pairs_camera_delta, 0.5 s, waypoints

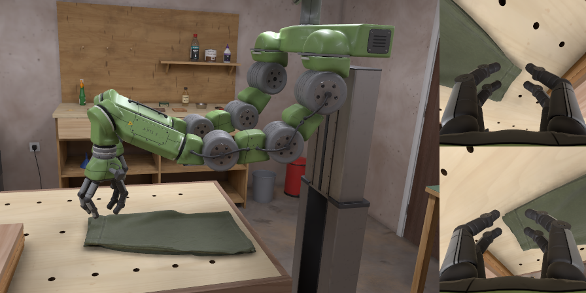R -364 113 1271, -10 97 24, 98 14 -17, 42, tips 18 -29 147, 18 29 147, -18 29 147, -18 -29 147. L -316 169 1064, -10 97 24, -73 9 -67, 42, tips 18 29 147, 18 -29 147, -18 -29 147, -18 29 147. Base. Camera 1478, 5 -97 -25

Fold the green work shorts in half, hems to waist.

R: position x=-7 y=+81 z=-26 rotation rx=+2.8 ry=-25.6 rz=-9.3 grip=+1 index index_x=+0 index_y=+0 index_z=+0 middle middle_x=+0 middle_y=+0 middle_z=+0 ring ring_x=+0 ring_y=+0 ring_z=+0 | L: position x=-29 y=+58 z=+53 rotation rx=-1.4 ry=+26.6 rz=+4.0 grip=+1 thumb thumb_x=+0 thumb_y=+1 thumb_z=+0 index index_x=+0 index_y=+0 index_z=+0 middle middle_x=+0 middle_y=+0 middle_z=+0 ring ring_x=+0 ring_y=+0 ring_z=+0
